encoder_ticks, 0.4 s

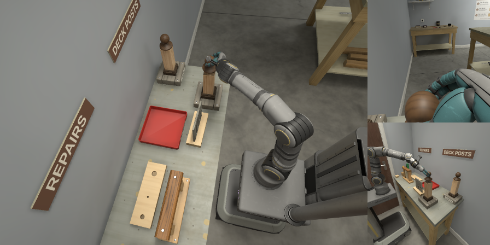R joints 25 3 -20 100 -44 30 116, 405 -406 1100, 67 -30 -68, -41 -91 0, 40, tips 12 13 104, 18 66 105, 3 65 105. Torso joints 473. Base. Camera 319 301 1879, 16 -42 -89, -97 -21 -8
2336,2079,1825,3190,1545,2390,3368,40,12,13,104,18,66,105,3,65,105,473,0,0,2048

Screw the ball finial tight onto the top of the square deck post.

2334,2083,1824,3201,1527,2378,3390,25,14,32,100,17,54,103,4,59,104,473,0,0,2048
